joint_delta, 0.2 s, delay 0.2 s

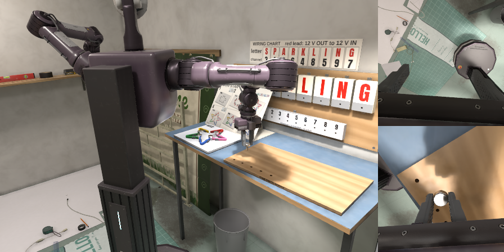R joints 75 95 -88 128 -78 -8 -96, 301 -391 95, 0 0 -100, 62 -79 0, 25. L joints 16 135 -17 114 -73 41 107, 327 462 331, 0 0 -100, 0 -100 0, 110. Torso joints 798. Base. Camera -777 -601 571, 86 40 -33, 40 -91 -5

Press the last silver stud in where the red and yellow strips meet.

R560284466425462496642475 L502498498502501498501500 T502 B500500500
